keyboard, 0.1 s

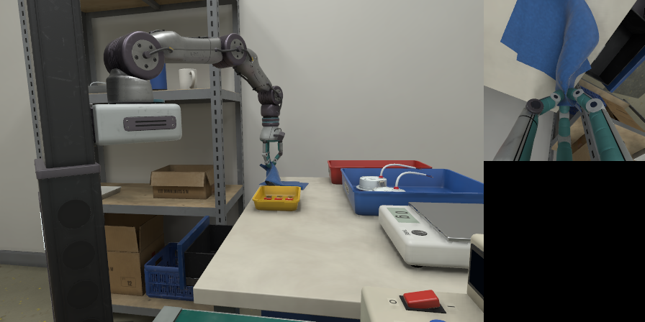R 96 169 1096, -1 100 -1, -98 -1 21, 3, tips 0 -6 124, 9 5 126, -7 4 124. Camera 987, 0 14 99, 100 3 0

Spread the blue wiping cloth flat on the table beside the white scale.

> f1 w1 x3
